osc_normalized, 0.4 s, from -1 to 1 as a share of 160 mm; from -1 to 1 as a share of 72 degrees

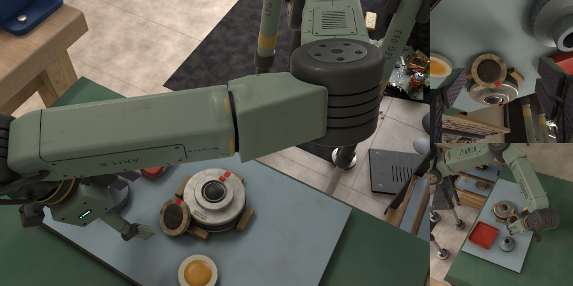R 690 -82 91, -41 26 -88, -58 -81 3, 82. Camera 870 165 652, -49 -29 -82, -51 86 -1

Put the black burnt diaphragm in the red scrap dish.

[-0.040, 0.150, -0.090, 0.100, 0.105, 0.032, -0.37]
